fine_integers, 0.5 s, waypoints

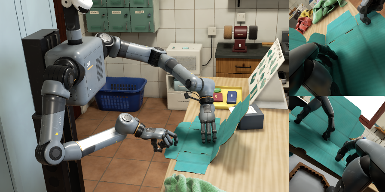R 464 -89 839, 47 5 -88, 88 -5 46, 37, tips 17 10 114, 27 82 115, 6 44 75, -13 40 67. L 611 26 857, 3 -1 -100, -21 98 -2, 91, tips 17 8 123, 29 -103 122, 6 -97 123, -17 -99 121. Base. Camera 747 -1454 1688, -24 89 -39, 97 24 -5
46412,-8947,83879,20080,19401,5501,3653,1704,989,11385,2704,8208,11502,560,4377,7482,-1310,4029,6693,61113,2623,85680,-3264,30974,-224,9139,1696,770,12304,2886,-10341,12194,560,-9699,12345,-1731,-9947,12102,0,0,0

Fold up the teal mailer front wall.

48674,-8449,83696,20102,19421,5472,3651,1718,982,11417,2730,8225,11506,560,4379,7494,-1314,4029,6704,61054,2905,83908,-3267,31109,-58,8825,1695,426,12438,2865,-9866,12458,560,-10208,12581,-1782,-10006,12092,6,0,2
